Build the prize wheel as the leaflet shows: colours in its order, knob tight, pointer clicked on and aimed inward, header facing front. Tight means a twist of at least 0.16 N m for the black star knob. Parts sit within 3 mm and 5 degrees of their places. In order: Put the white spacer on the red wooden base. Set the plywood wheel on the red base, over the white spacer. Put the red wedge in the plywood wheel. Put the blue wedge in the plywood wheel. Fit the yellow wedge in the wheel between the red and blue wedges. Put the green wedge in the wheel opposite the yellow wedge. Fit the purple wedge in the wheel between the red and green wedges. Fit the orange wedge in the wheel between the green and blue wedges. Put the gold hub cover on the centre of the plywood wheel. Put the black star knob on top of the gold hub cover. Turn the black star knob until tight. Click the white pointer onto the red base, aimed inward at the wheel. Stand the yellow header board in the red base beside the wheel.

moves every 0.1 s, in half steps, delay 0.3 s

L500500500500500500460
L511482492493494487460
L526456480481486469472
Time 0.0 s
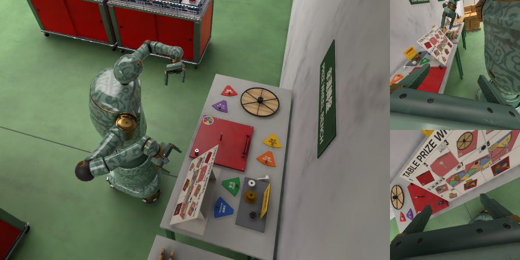C554 R485812418553584507452537420110e390775386 L479803555498534406410541517110e427808650

L539426473468476454500
L546398474457468442500
L542376487450462437500
L531362504446458438500
R498498500 L522356528443454441500
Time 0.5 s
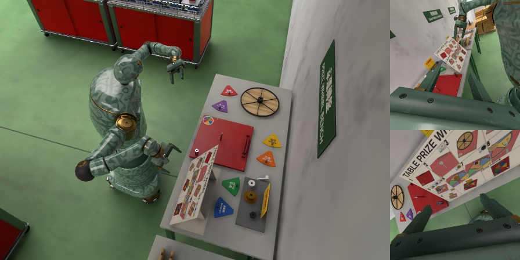C554 R485812418553584507452537420110e390775386 L485792551517516403423563497064e427810650

L516356556441452443500
L516368585442448449500
L517382611441442455500
L517404631443436463500
L519428649445430473500
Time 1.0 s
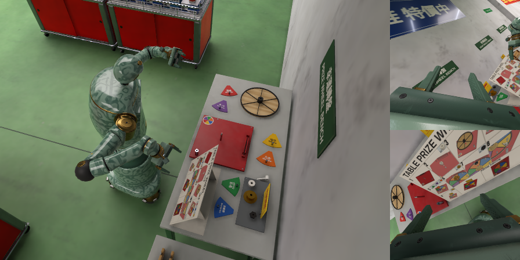C554 R485812418553584507452537420110e390775386 L492756558545454424477577440064e427818647

L523460659448426486500
L524490663451424502500
L528524662453424518500
L530556653456430532500
L532588634461440547500
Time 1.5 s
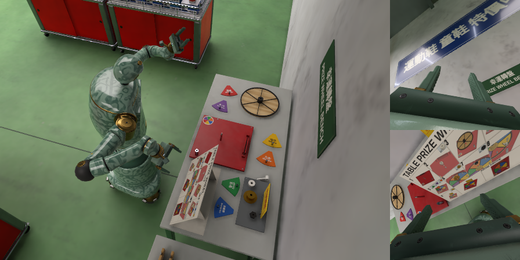C554 R485812418553584507452537420110e390775386 L497737594557419488539540417064e424817648

L534612613463450559500
L534634583465466567500
L534652554466482573500e497532486
L530660524468498572500e493530487
L524660499467510568500e490524490
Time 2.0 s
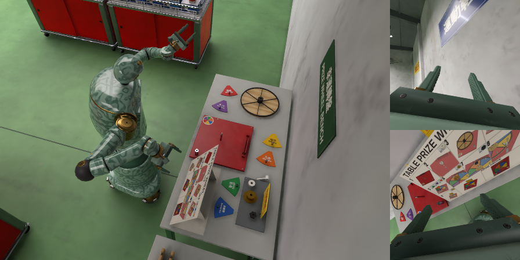C554 R485812418554584507452537420110e390775386 L505757629573451548567535435064e422821647

L517660474465520567500e486518493
L506656452462528561500e483512495
L496650431459532556500e478508501
L485640417456536552500e478504503
L472618408455538548500e478500503
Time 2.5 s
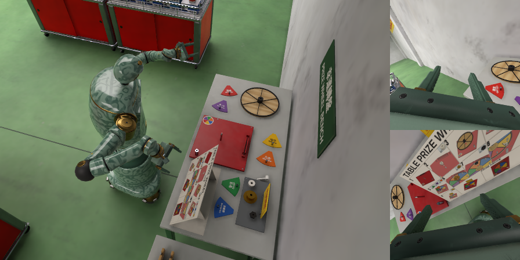C554 R485812418554584507452537420110e390775386 L512798631587517547535547419064e419827645

L463596403456536542500e480498504
L458568407458534535500e482494504
L456546419461530531500e485492505
L468524445474520520500
L484508475
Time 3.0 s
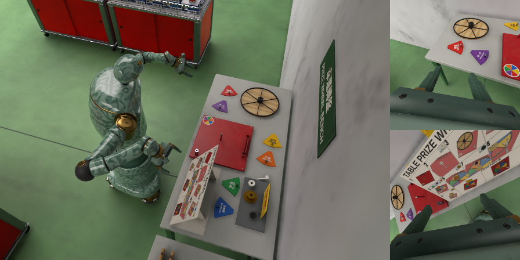C554 R485812418553584507452537420110e390775386 L506830607577563503490517402064e413829645

L497500495
hold
hold
B501500497
B503501490
B506502480
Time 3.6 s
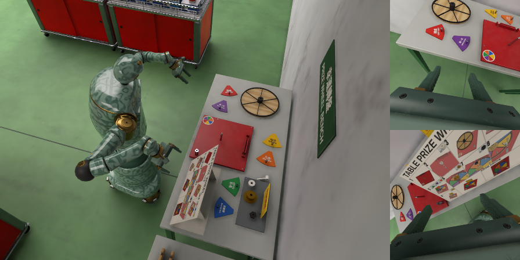C554 R485812418553584507452537420110e390775386 L501835598569571484477500403064e411828646

B509503469
B512503459
B514504450
B516504442
B518504436
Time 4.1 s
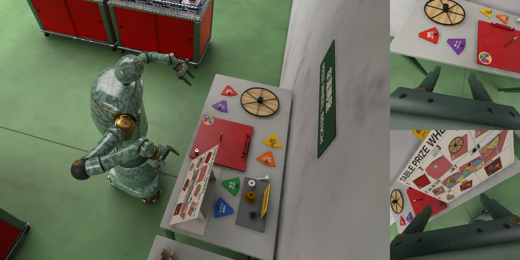C554 R481812413554584503447537424110e385775387 L509835592568571479471500404064e420828646

B521505430
B522506424
B523506421
B523505420
R499500498 B524505419
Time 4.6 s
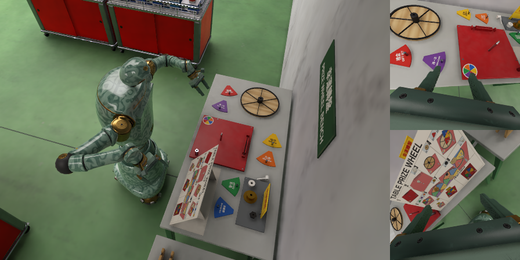C554 R465812398553584491431537438110e367775394 L533835565561571464449500414064e457828639

B524505418
B523506420
B521505425
B520505429
B519505433
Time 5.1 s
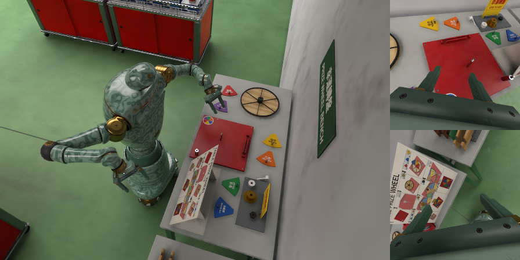C554 R439812385548584475415537462110e344775411 L554835524548571448426500433064e503828617

B517505441
B515504450
B512503458
B509502467
B506502478
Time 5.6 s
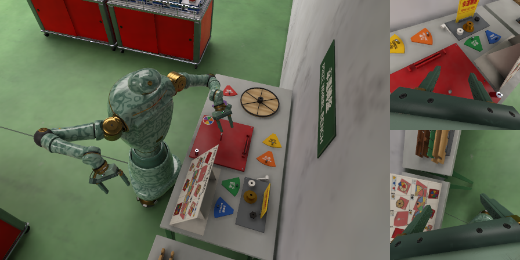C554 R416812380540584464409537484110e330775429 L562835487533571438412500453064e536828589

B504501488
hold
hold
hold
hold
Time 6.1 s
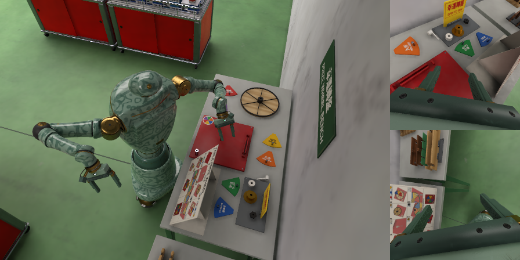C554 R408812380537584461407537492110e325775438 L562835473528571435408500461064e548828574

hold
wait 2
E507501
E527502
E558504
E592507
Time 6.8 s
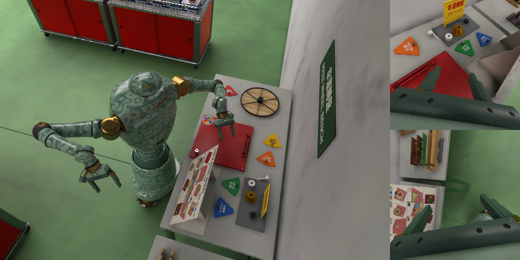C554 R408812380537584461407537492110e325775438 L562835473528571435408500461064e548828574

E621509
E641511
E649512
E645511
E629510
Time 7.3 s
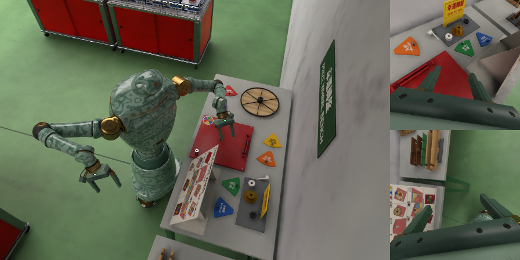C554 R408812380537584461407537492110e325775438 L562835473528571435408500461064e548828574

E602508
E568505
hold
hold
hold
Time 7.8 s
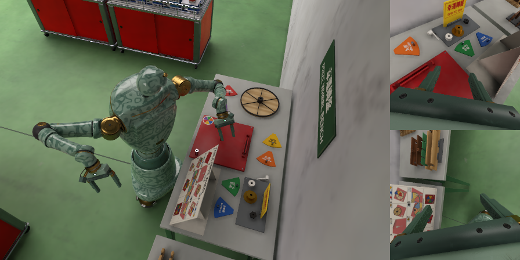C554 R408812380537584461407537492110e325775438 L562835473528571435408500461064e548828574

hold
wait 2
L502496498
L518482489500498500500
L539470475500494500500
L560472454498486500500e530504433
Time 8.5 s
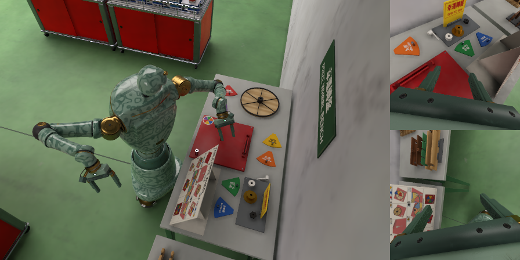C554 R408812380537584461407537492110e325775438 L562835473528571435408500461064e548828574

L572486434498480500500e527522407
L573506418498476498500e516534392
L569526410498476496500e504540390
L557544410496480498500e489542400
L547558409496484498500
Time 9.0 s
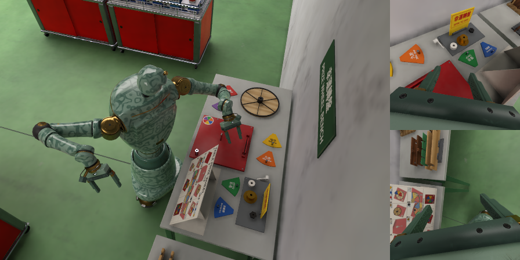C554 R408812380537584461407537492110e326775438 L574830464533570437412500453064e554828561

L539568411498488498500
L533574417498492498500
L528572425498498496500
L524570433498502498500
L520560449498504498500
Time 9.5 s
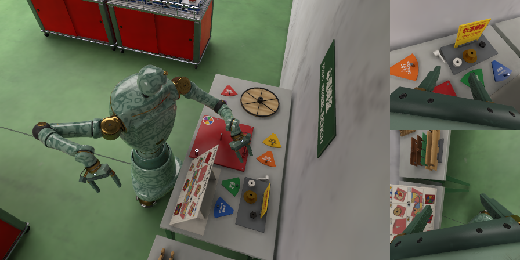C554 R408812380537584461407537492110e325775438 L589842440543569443421500439064e552837535

L517552465
L511530482498502498500
hold
hold
hold
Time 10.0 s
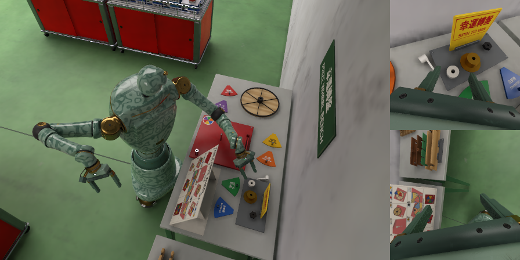C554 R408812380537584461407537492110e325775438 L595859424544569442420500440064e548840523

L504522498
L508544492
L510554488
L513550484
L513540484
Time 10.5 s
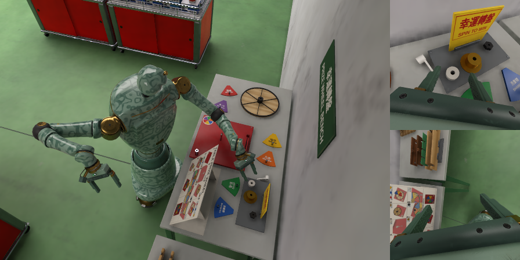C554 R408812380537584461407537492110e325775438 L596862423544568441420500440064e548840522

L513528484
L508516490
L504508496500500502465
L500504498
L500502498500500500500
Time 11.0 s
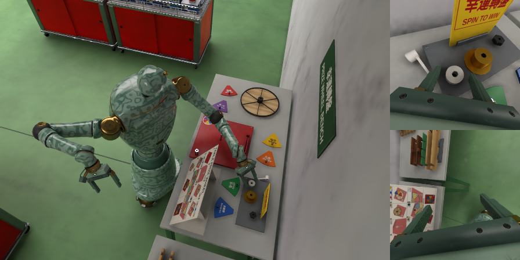C554 R408812380537584461407537492110e325775438 L599874419544568441420500440064e546841518

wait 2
L500502500
hold
L500498500e496506498
L500478500e500502498
L500450500e506492500
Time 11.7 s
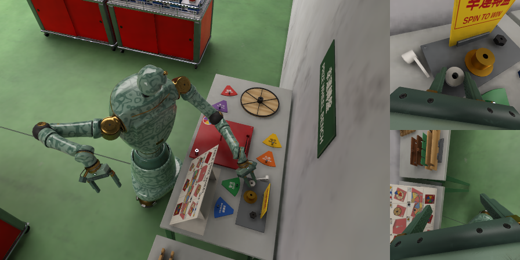C554 R408812380537584461407537492110e325775438 L600875418543568441420500440038e546840516

L500426502
L500418502
L500424500
L502436500
L500462500
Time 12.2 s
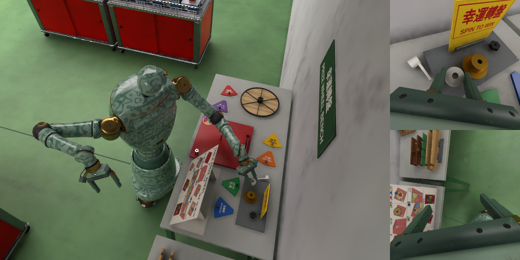C554 R408812380537584461407537492110e325775438 L600867418543568441420500440038e547839516

L500486500
hold
hold
B499500501
B493502510
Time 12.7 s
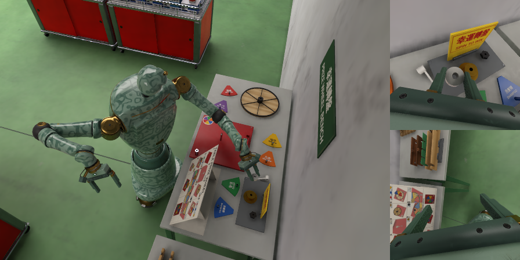C554 R408812380537584461407537492110e325775438 L600853418543568441420500440038e550835515

B482505526
B469508544
B460510556
B455511563
B455511562
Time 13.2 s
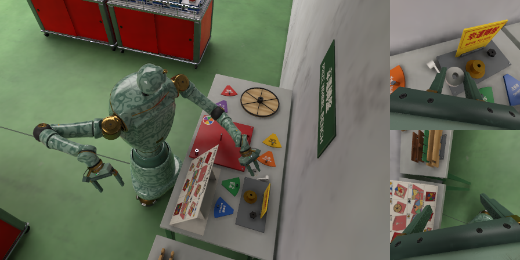C554 R412812383539584463408537487110e326775437 L602854431546569444423500436038e548835522

B461510554
B471507541
B484504523
hold
hold
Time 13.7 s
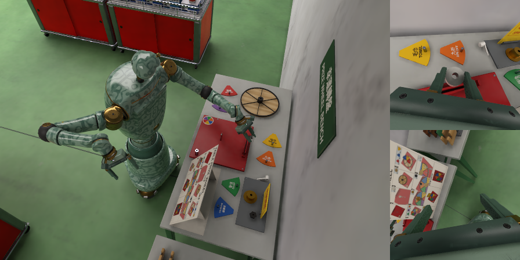C554 R427811402546584472413537468110e333775436 L603853489557568454438499422038e531835567

hold
hold
hold
L473490499500502500500
L443480500500506500500
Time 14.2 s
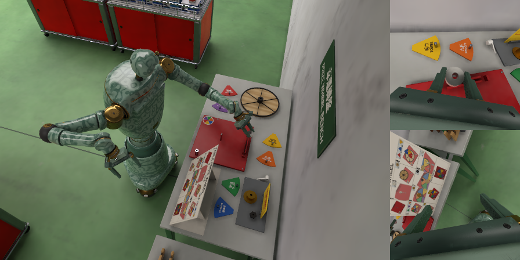C554 R429812404547584473414537466110e334775436 L603854495558568456440500420038e527835574

L413476501500510500500
L396480501500512500500
L384484501500512500500
L382488501499512502500e476528528
L390492501501512503500e475526519
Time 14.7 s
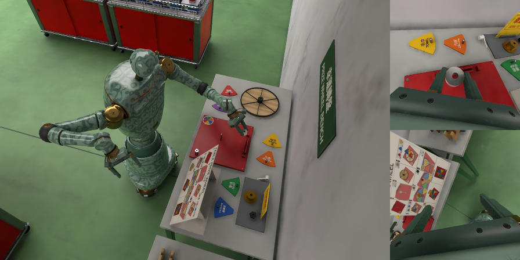C554 R429812404547584473414537466110e334775436 L589850495557568453436500423038e525838579

L405500500501510503500e478522516
L430512500500508500500e480518515
L453520501500506500500e483518513
L475514500
hold
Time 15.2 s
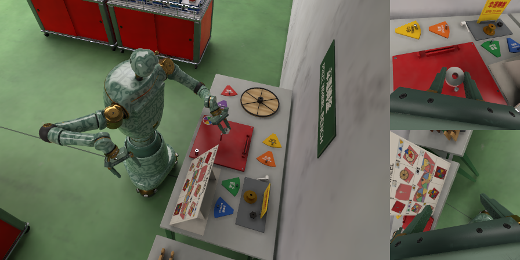C554 R429812404547584473414537466110e334775436 L562848496552568448429500429038e519844586

hold
hold
L501508504
L500518506
L500522506
L499522502
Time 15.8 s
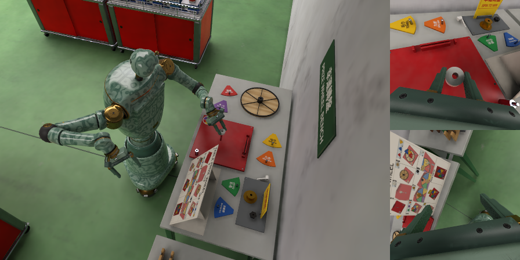C554 R429812404547584473414537466110e334775436 L557850496551568447428500431038e517847587

L498520499
L500518500
L500518500
L499520502
L500522500498500499500
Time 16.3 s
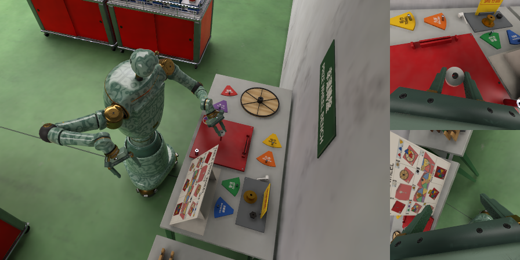C554 R429812404547584473414537466110e334775436 L557856496551568447428500431038e515848590

L500524500
L500530500
L500534500
L500536500e484512503
L499536502
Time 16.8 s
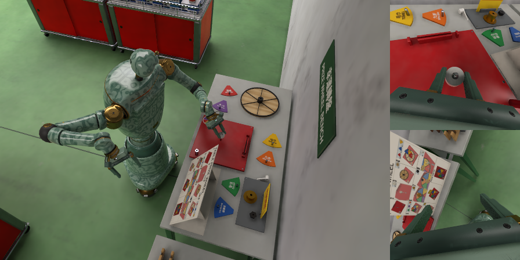C554 R429812404547584473414537466110e334775436 L557862496551568447428500431038e513850591

L500530500
L498524499
L500518500
L500510500
hold
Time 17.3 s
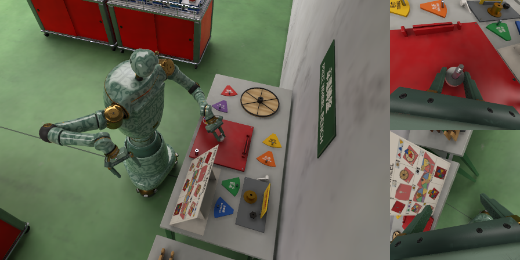C554 R429812404547584473414537466110e334775436 L558871496551568447428500431038e509852593

hold
L499500502500500500526
L497498501
L497496501
L497490503
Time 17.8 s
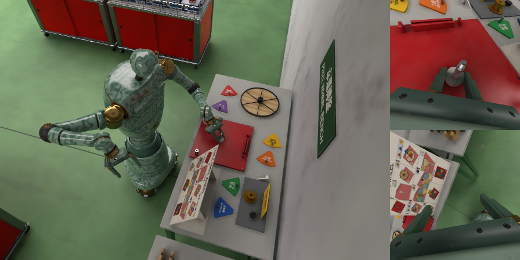C554 R429812404547584473414537466110e334775436 L558873496551568447428500431038e509853593

L493470508
L490452518
L490452543501500503500
L494460570503500505500e504478558
L515470595504496506500e501466580
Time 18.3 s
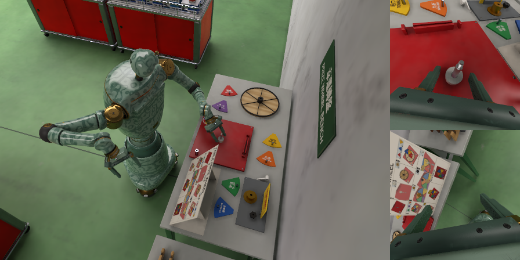C554 R429812404547584473414537466110e334775436 L556869498551567447428500431064e509852594

L534476613505492504500e502448596
L554480617503488503500e499438597
L565484614503484503500e496438587
L575486611501480503500e493442571
L582488609502474501500e494448557
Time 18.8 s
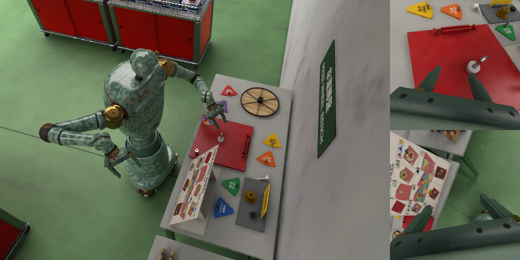C554 R429812404547584473414537466110e334775436 L560860520551570450431500428064e511844611

L585490604502468501500e496460539
L592492604501464498500e498470525
L596496599501458498500e502486507
L598498598501452498500e510502489
L601498595501446496500e518516470
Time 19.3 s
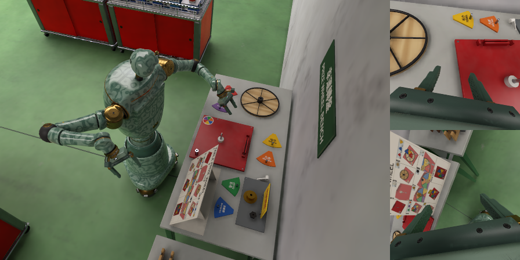C554 R429812404547584473414537466110e334775436 L581857549559572464449499414064e509829628

L603502591501440496500e527526452
L603504583502440494500
L597508570502442494500
L580512550502454494500
L561514533501468496500
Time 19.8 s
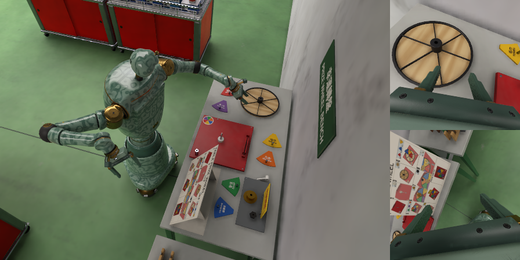C554 R429812404547584473414537466110e334775436 L608857575571570495493499400064e513830624

L535508516501484496500
L511502504
hold
hold
hold
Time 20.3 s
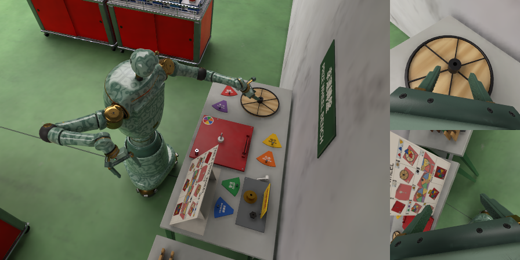C554 R429812404547584473414537466110e334775436 L624860585571568517523500403064e521832610

L501500498
L506506500
L518518504502498501500
L528528505
L534534507
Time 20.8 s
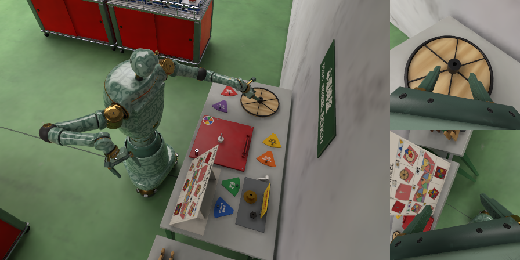C554 R429812404547584473414537466110e334775436 L624860585571568517523500403064e521832609

L532536506
L529534508
L523528506
L520522504
L514516503
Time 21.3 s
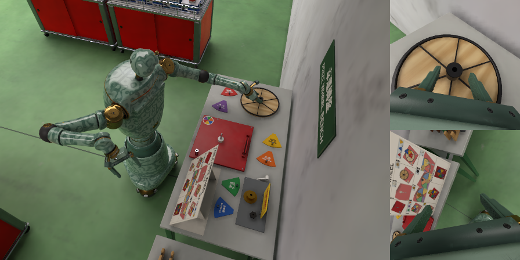C554 R429812404547584473414537466110e334775436 L632868586571568518524501403064e525832603

L508510503
L503504503500500500461
L502502501
hold
hold
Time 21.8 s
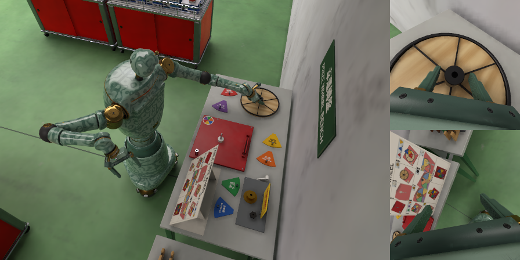C554 R429812404547584473414537466110e334775436 L636873587571568518524501403064e527830597

hold
hold
L496472494
L488444485500502500500
L473426468501506498500
L455424451501508498500
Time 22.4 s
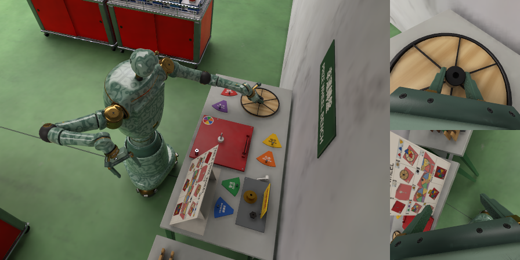C554 R429812404547584473414537466110e334775436 L636873587571569518524500403039e528830597

L447434438498510499500
L445444431498512499500
L440454427501514498500
L436460426501514498500e487522496
L435464424498512499500
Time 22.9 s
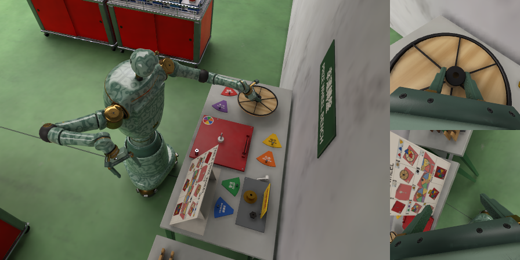C554 R429812404547584473414537466110e334775436 L626857576571569513518500402039e525831603

L435466424498512499500
L435470422500514500500
L435472424500514500500
L434474421499512497500
L433476423499512497500
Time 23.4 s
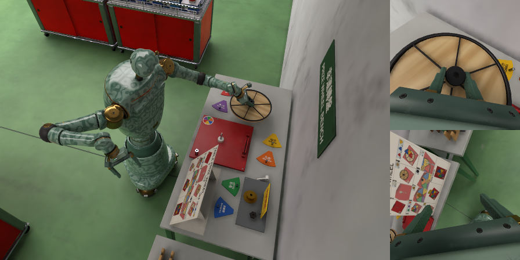C554 R429812404547584473413537466110e334775436 L609849556572569505506500400039e522836602

L433478423500514500500
L434478421500514500500e494522448
L434480421498512499500e492524442
L432482420498512499500e490522442
L432484420501514498500e488518441
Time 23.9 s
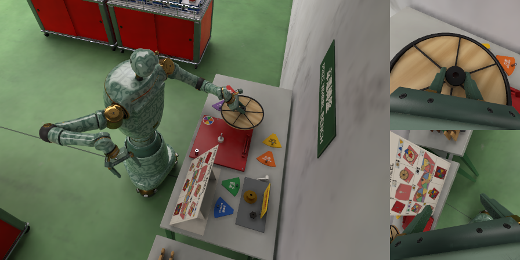C554 R429812404547584473413537466110e334775436 L592844536572569496494501400039e521841593

L430486420501514498500
L429490422498514499500
L431494422498514499500
L434504425500514500500
L439512431500512500500
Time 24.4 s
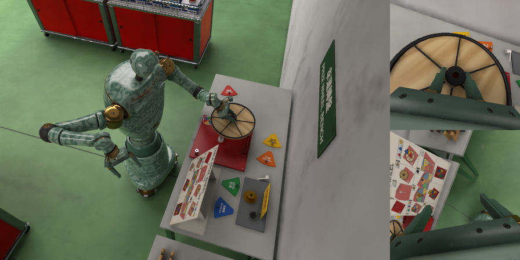C554 R429812404547584473413537466110e334775436 L574841515572569488483501401039e518847577

L454524449498510499500
L470530469498506499500
L487520487
hold
L497498501
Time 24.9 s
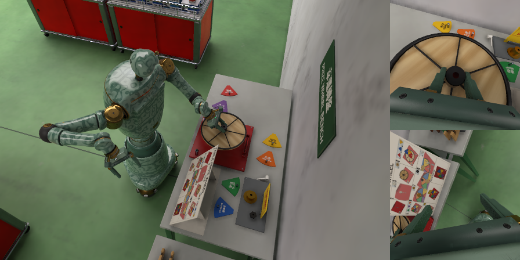C554 R429812404547584473414537466110e334775436 L559845497570568480473500404039e513850566

hold
hold
hold
hold
hold
L499494502
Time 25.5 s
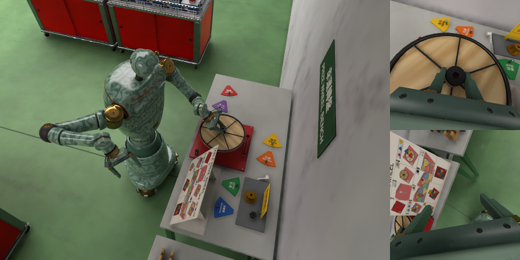C554 R429812404547584473414537466110e334775436 L559847496570568480472500404039e512851566

hold
L498496499
hold
L497502501
L497510503502500501500
L496516505
L497518503
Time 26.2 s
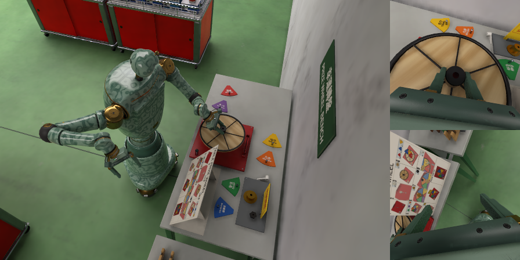C554 R429812404547584473414537466110e334775436 L559847496570568480472500404039e512850566

L499518502
L499516502
L497514501
L497516501
L498520499500502500500
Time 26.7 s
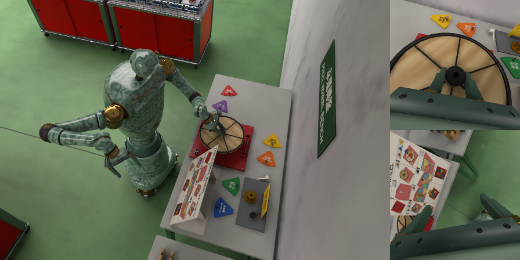C554 R429812404547584473414537466110e334775436 L558852497570569481472501404039e512851569

L500522500
L498522499
L498522499
L498522499
L498520499
